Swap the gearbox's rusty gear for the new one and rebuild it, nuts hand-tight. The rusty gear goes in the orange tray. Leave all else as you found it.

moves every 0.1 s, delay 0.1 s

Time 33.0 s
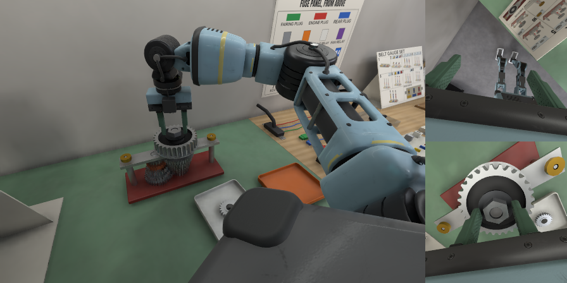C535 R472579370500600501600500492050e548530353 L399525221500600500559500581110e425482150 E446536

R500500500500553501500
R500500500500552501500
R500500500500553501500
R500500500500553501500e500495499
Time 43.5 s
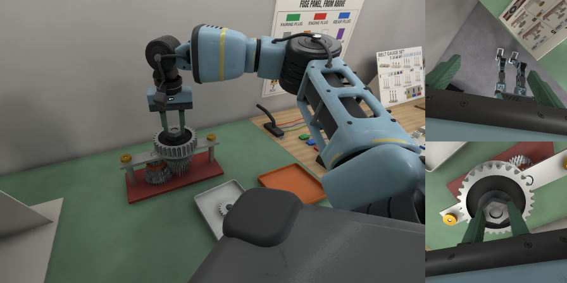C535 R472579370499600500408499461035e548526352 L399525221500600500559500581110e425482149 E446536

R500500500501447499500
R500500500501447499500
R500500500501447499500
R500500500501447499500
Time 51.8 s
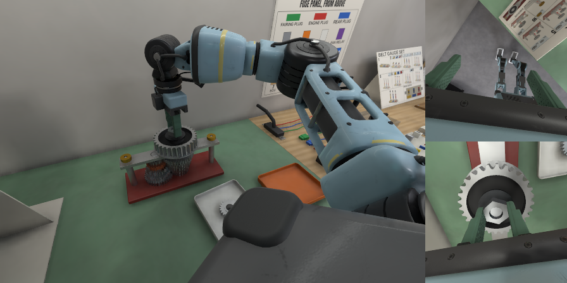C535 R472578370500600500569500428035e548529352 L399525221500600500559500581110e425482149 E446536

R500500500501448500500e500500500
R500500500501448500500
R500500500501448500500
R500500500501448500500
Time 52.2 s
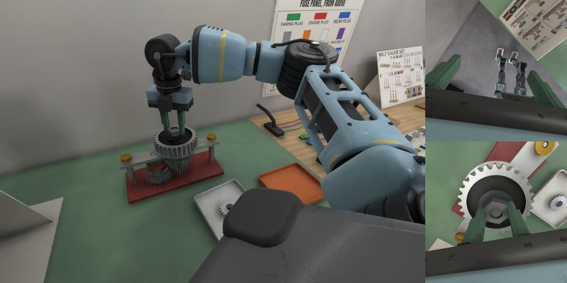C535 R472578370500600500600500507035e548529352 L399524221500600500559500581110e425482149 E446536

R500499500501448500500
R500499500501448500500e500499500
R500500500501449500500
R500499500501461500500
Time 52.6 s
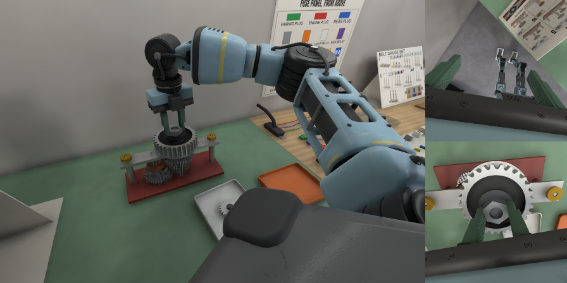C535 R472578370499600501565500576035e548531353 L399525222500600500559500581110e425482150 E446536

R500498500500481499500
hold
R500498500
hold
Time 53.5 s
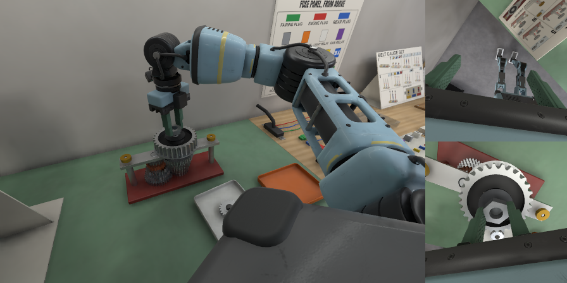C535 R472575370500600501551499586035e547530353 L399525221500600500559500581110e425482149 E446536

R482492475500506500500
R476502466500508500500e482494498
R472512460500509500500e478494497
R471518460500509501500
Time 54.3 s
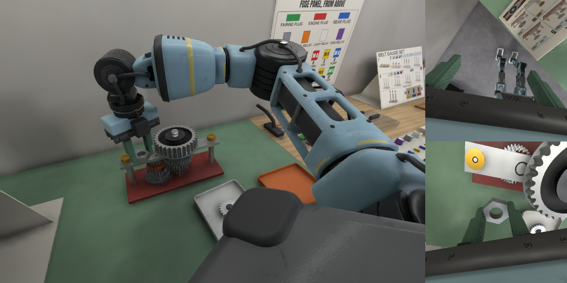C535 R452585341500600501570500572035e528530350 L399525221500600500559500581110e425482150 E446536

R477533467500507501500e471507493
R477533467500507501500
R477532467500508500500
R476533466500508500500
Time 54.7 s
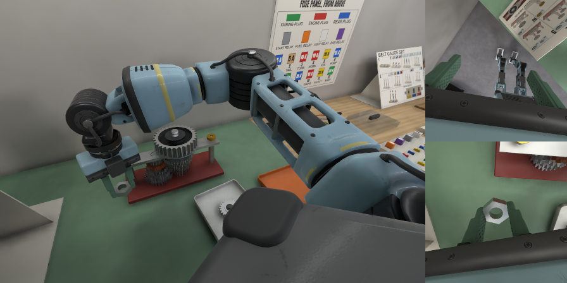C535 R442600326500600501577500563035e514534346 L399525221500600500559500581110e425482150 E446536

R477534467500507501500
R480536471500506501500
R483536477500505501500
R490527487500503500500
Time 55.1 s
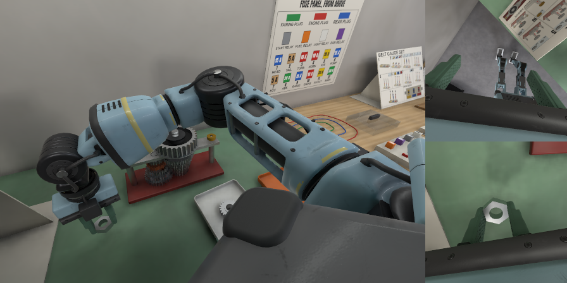C535 R433615313500600501584500555035e501543340 L399525221500600500559500581110e425482150 E446536

R497516496
R501506500
hold
hold
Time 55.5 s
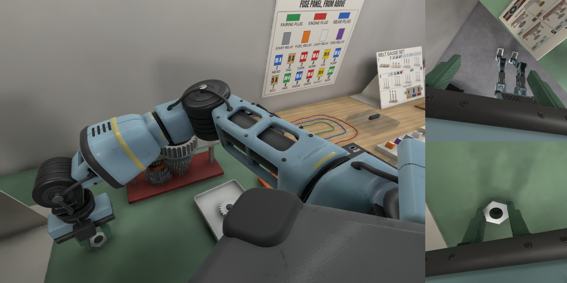C535 R431621310500600501585500553035e500545339 L399525221500600500559500581110e425482150 E446536

R500502501500500500500
hold
R500500500
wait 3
R500500500500500500515
hold
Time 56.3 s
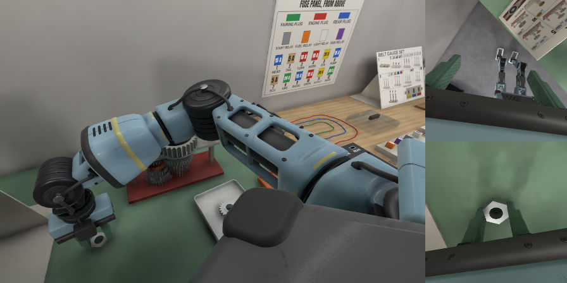C535 R431621310500600501585500553035e500545339 L399525221500600500559500581110e425482150 E446536

hold
hold
hold
hold
R500493501
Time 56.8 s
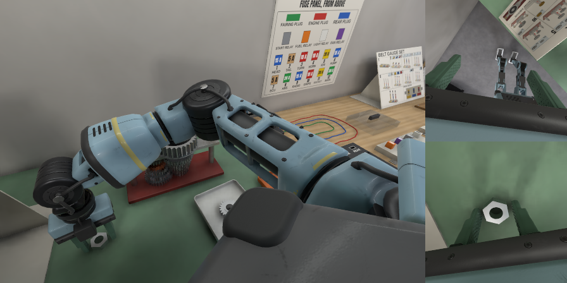C535 R431621310500600501585500553050e500545339 L399525221500600500559500581110e425482150 E446536

R501484502500501500521
R507474510500508500500
R513468519500516500500
R519467527500523500500
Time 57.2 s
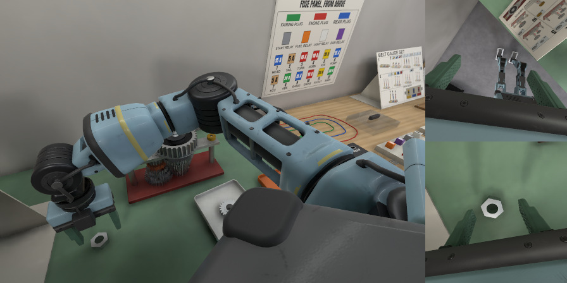C535 R434611315500600501591500542071e505540342 L399525221500600500559500581110e425482150 E446536

R523470532500527500500
R524472534500528501500
R524472533500528500500e533485511
R523472533499528500500e530484508
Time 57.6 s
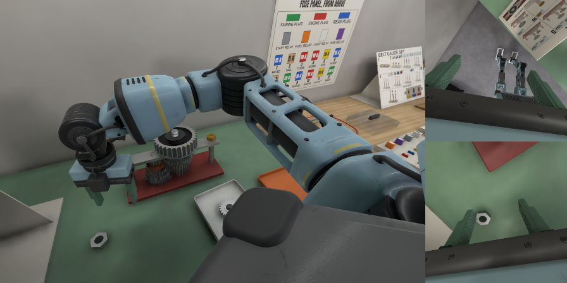C535 R445596331499600501600501496071e519533348 L399525221500600500559500581110e425482149 E446536

R523471533500527500500
R524472534500528500500
R524472534500528500500
R524473534500528500500
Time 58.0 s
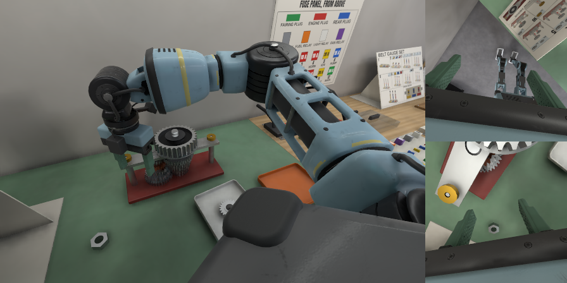C535 R456584346499600501589501455071e532528351 L399525221500600500559500581110e425482149 E446536

R524474535500528500500
R526478537500529500500
R527482539500531499500e522494500
R527488538500532500500
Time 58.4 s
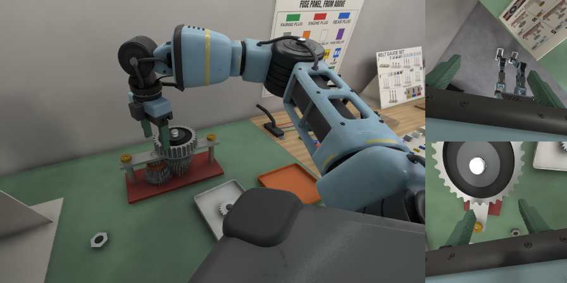C535 R467574363499600501560501420071e543526352 L399525221500600500559500581110e425482149 E446536

R524494534500529500500
R514498521500518500500
R504500507
hold
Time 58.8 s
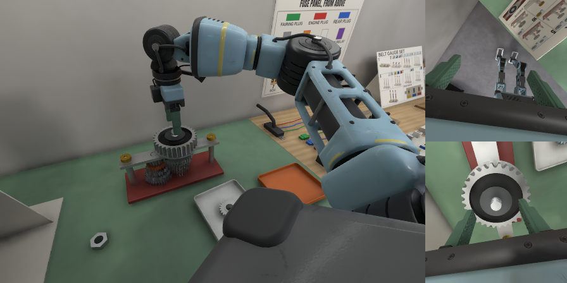C535 R472573370499600501540501408071e548526352 L399525221500600500559500581110e425482149 E446536

hold
R500510500
R500520500
R500520500
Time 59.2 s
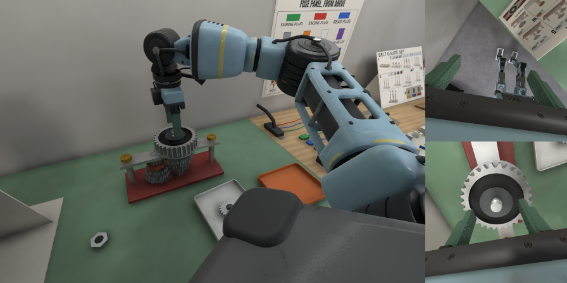C535 R472578370499600501541501409071e548528352 L399525221500600500559500581110e425482150 E446536

R500513499
R500506499
hold
hold
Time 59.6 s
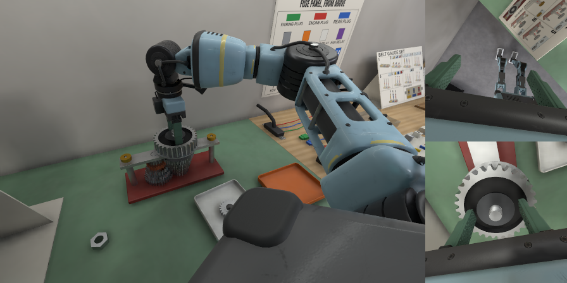C535 R472581370499600501541501409071e548530353 L399525221500600500559500581110e425482150 E446536

R500500500500500499460
R500500500500500499460
R500500500500500500460
R500500500500500500490
R500500500500500500490
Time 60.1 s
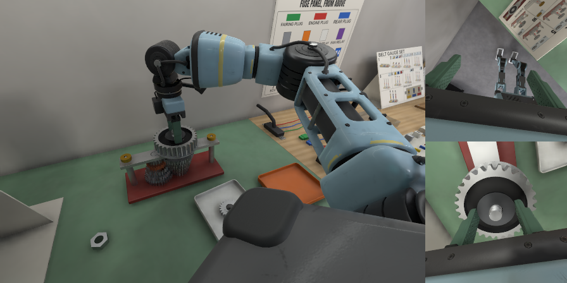C535 R472581370500600501541501409059e548529353 L399525221500600500559500581110e425482149 E446536

R500500500500500500490
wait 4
R500488500
R502478501500501500500
R513479503500505500500
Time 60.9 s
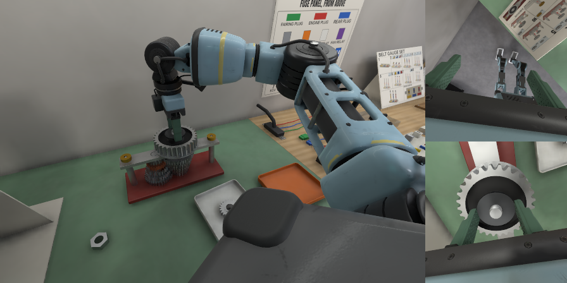C535 R473575370500600501539501408059e548528352 L399525221500600500559500581110e425482149 E446536

R527488505500510500500e525497498
R538498508500514501500
R544508509500517500500
R547516510500518499500
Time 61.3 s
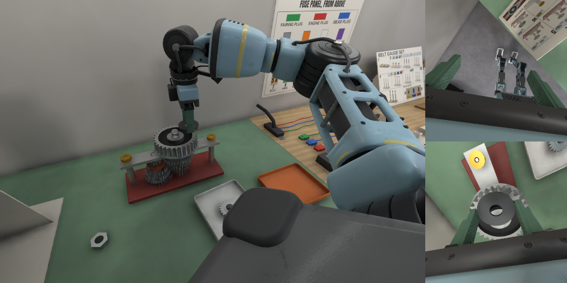C535 R488575374499600501521501402059e562530352 L399525221500600500559500581110e425482150 E446536

R546517510500517500500
R546519510500517500500
R545522509500517500500
R543525509500516500500
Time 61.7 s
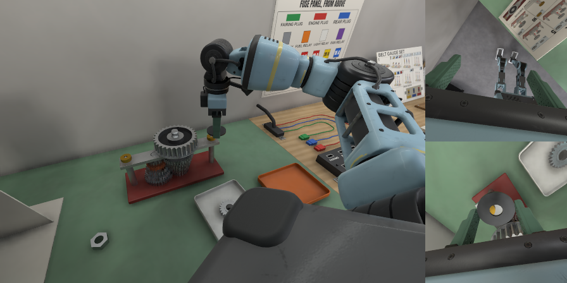C535 R508584378500600501495501400059e579539348 L399525221500600500559500581110e425482149 E446536

R541526509500516500500
R541528509500516500500
R541529508500515500500
R540530508500515500500
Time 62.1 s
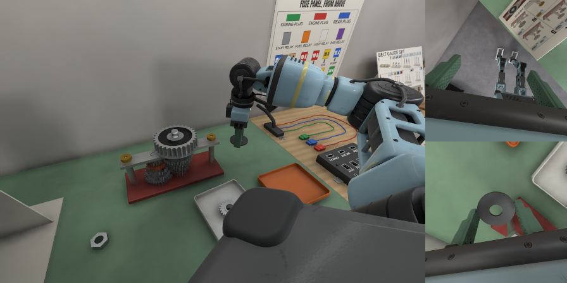C535 R528598383499600501468501405059e593547342 L399525221500600500559500581110e425482149 E446536

R540530508500515500500
R540530509500515500500e520515483
R539530509500515500500e518515484
R534532507500513500500e514511487
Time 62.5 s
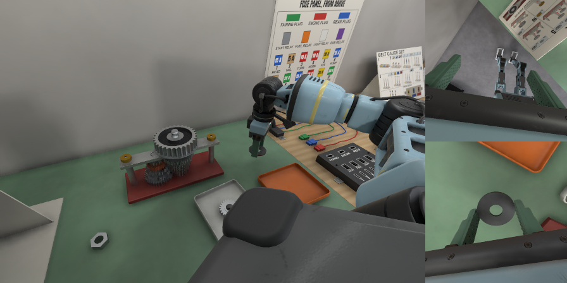C535 R545612387499600501447501415059e602554334 L399525221500600500559500581110e425482149 E446536

R529534505500510499500e510507490
R517526503500506500500
R505515502
R500507500
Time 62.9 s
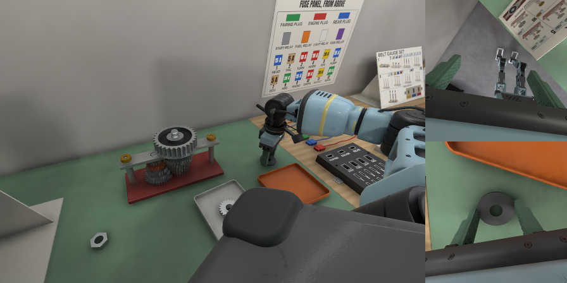C535 R551621388499600501441500419059e604556332 L399525221500600500559500581110e425482150 E446536

hold
hold
hold
R500500500
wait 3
R500500500500500500510
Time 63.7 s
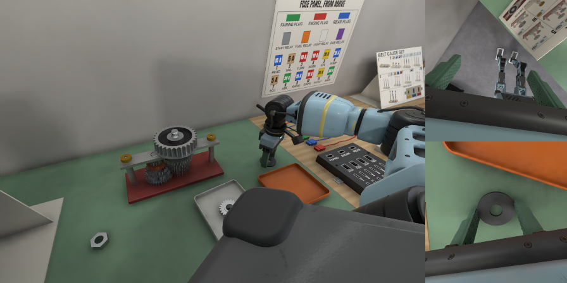C535 R551621388499600501441500419059e604556332 L399525221500600500559500581110e425482150 E446536

hold
hold
hold
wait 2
R500495500
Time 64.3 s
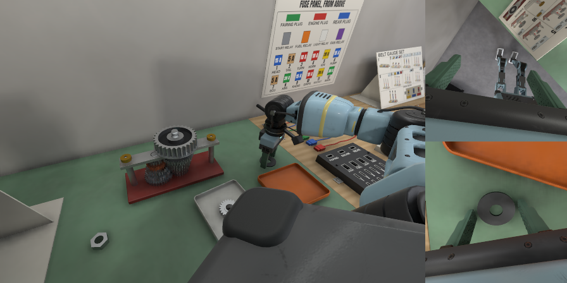C535 R551621388499600501441500419069e604556332 L399525221500600500559500581110e425482150 E446536

R498488500500499500494
R488479498500496500500
R477472495500492500500
R467470493500488499500
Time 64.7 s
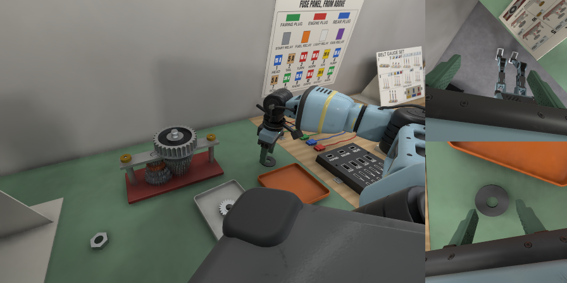C535 R544611387499600501449501414063e603554333 L399525221500600500559500581110e425482150 E446536

R461472492500485499500
R460474491500485500500
R460474491500485500500
R460474492500485500500
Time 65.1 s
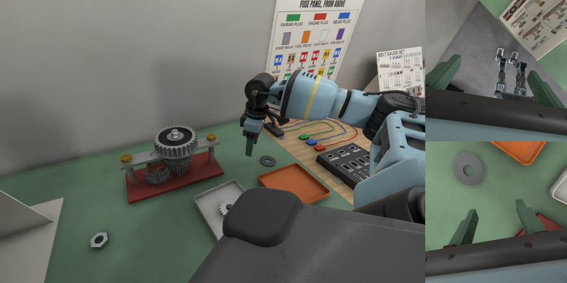C535 R527599383500600501470501405063e594549340 L399525221500600500559500581110e425482150 E446536

R460474491500485500500
R460474491500485500500
R460474492499485500500
R460475492499484500500e468479512
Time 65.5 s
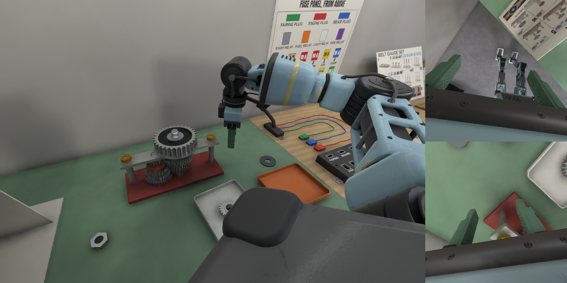C535 R509588379500600501493501400063e582542347 L399525221500600500559500581110e425482150 E446536

R459476491500484500500e468476509
R459477491500485500500e466479509
R459480492500485500500e465482507
R457483491500484500500e462484506
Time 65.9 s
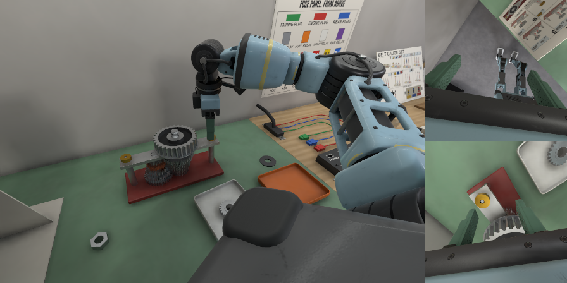C535 R493579375500600501514501401063e567532351 L399525221500600500559500581110e425482150 E446536

R456487491500483500500e461485504
R455489491500483500500
R458491491501484501500
R475496494500490501500
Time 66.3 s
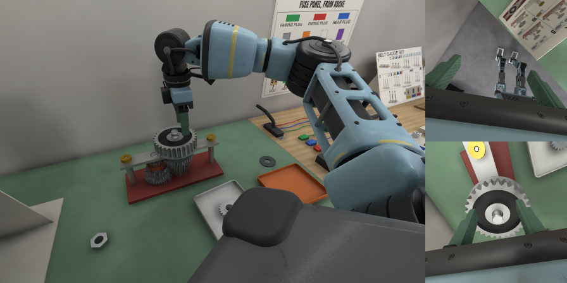C535 R473574370500600501540501409063e550527352 L399525222500600500559500581110e425482150 E446536

hold
hold
R501500500
R500501500
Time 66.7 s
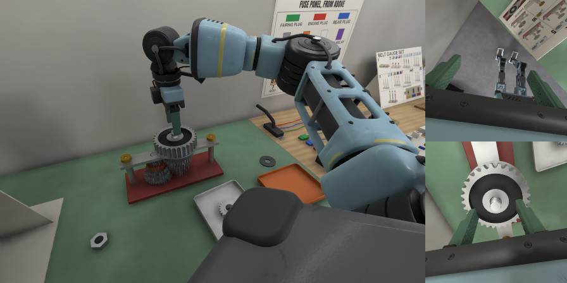C535 R472574370499600501541501409063e547527352 L399525222500600500559500581110e424482150 E446536

R500511501
R501522501
R501523501
R501518501
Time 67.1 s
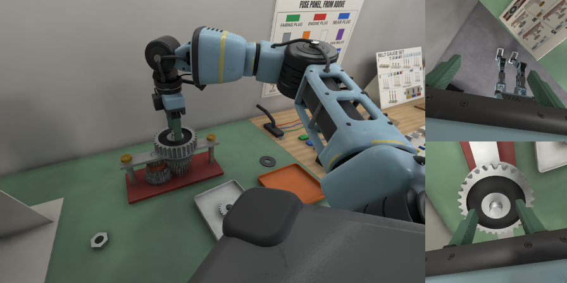C535 R472581370500600501541501409063e548529353 L399525222500600500559500581110e425482150 E446536

R500510500
hold
hold
R500500500500500500460
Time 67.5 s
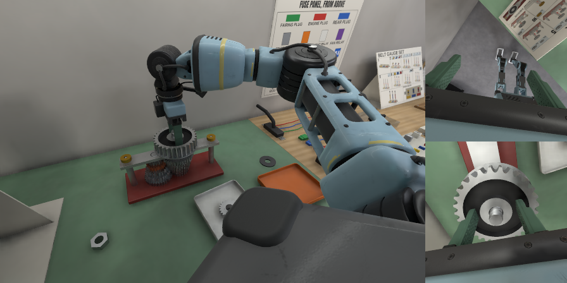C535 R472584370499600501541501409063e548530353 L399525222500600500559500581110e425482150 E446536

R500500500500500500460
R500500500500500500460
R500500500500500500460
R500500500500500500490
